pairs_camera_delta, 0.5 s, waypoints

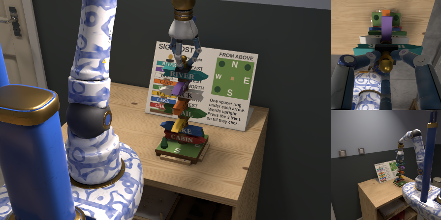R 58 -155 1365, 2 86 51, 63 39 -67, 21, tips 0 -19 145, 17 9 145, -15 8 145. Base. Camera 1666, -2 -86 -51

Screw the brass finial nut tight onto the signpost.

position x=+0 y=+0 z=+0 rotation rx=+1.1 ry=+49.0 rz=+29.0 grip=-15 thumb thumb_x=+0 thumb_y=+13 thumb_z=-6 index index_x=-17 index_y=-9 index_z=-9 middle middle_x=+17 middle_y=-9 middle_z=-10 | base forward=+0 left=+0 turn_left=+0.0
